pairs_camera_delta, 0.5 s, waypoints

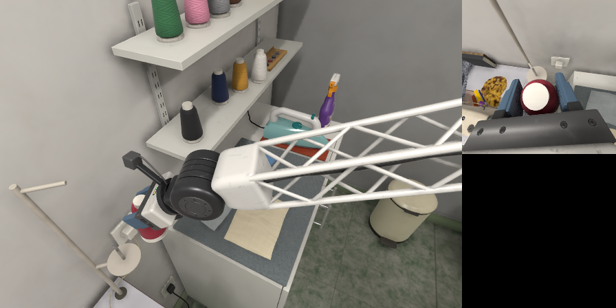R -193 117 537, -77 34 54, 18 -69 70, 51. Camera 825, -4 -72 -69

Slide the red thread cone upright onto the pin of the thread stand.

position x=-113 y=+30 z=+15 rotation rx=-0.2 ry=-1.2 rz=-0.9 grip=-8
